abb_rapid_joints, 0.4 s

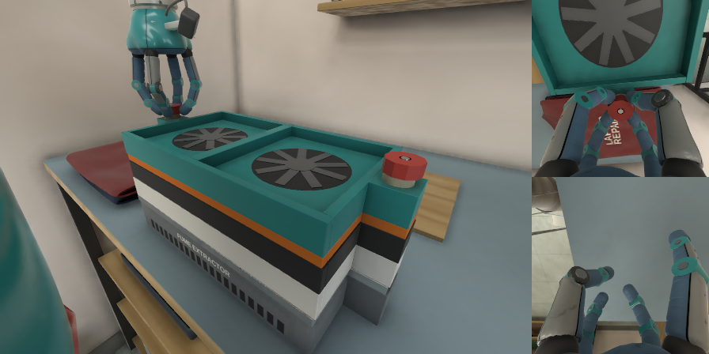R joints 87 44 -59 110 98 -101 121, 398 -115 229, 0 0 -100, 80 -61 0, 20, tips 0 -20 123, 75 0 122, 0 14 124, -32 0 123. L joints 26 116 -32 127 -72 70 -105, 299 455 167, 0 -1 -100, -70 -72 1, 23, tips 0 18 122, 18 0 123, 0 -18 122, -19 0 123. Torso joints 422. Base. Head 47 27. Camera 140 67 244, 61 65 -45, 73 -68 0
T_ROB_R: MoveAbsJ [86.7,44.4,-59.0,109.7,97.5,-101.3,121.2], vmax, fine, tool0;
T_ROB_R: g_MoveTo 20.1;
T_ROB_R: Set_thumb [0.0,-19.6,123.2];
T_ROB_R: Set_index [75.4,0.0,122.0];
T_ROB_R: Set_middle [0.0,13.9,123.6];
T_ROB_R: Set_ring [-31.7,0.0,123.1];
T_ROB_L: MoveAbsJ [26.0,116.4,-32.4,127.4,-72.2,69.6,-105.1], vmax, fine, tool0;
T_ROB_L: g_MoveTo 22.8;
T_ROB_L: Set_thumb [0.0,18.2,122.1];
T_ROB_L: Set_index [17.6,0.0,122.9];
T_ROB_L: Set_middle [0.0,-18.0,122.1];
T_ROB_L: Set_ring [-18.5,0.0,122.6];
Set_torso [422.2];
Set_base [0.0,0.0,0.0];
Set_head [47.0,26.9];

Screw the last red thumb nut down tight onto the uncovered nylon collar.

T_ROB_R: MoveAbsJ [86.7,44.4,-59.0,109.8,97.5,-101.3,121.3], vmax, fine, tool0;
T_ROB_R: g_MoveTo 20.6;
T_ROB_R: Set_thumb [0.0,-19.7,123.1];
T_ROB_R: Set_index [75.0,0.0,122.2];
T_ROB_R: Set_middle [0.0,14.0,123.3];
T_ROB_R: Set_ring [-31.6,0.0,123.1];
T_ROB_L: MoveAbsJ [26.3,116.4,-32.5,127.5,-72.1,69.8,-111.3], vmax, fine, tool0;
T_ROB_L: g_MoveTo 7.9;
T_ROB_L: Set_thumb [0.0,2.5,114.1];
T_ROB_L: Set_index [-7.4,1.0,107.9];
T_ROB_L: Set_middle [0.0,4.8,109.3];
T_ROB_L: Set_ring [5.4,1.0,108.6];
Set_base [0.1,0.0,0.0];
Set_head [46.8,27.0];
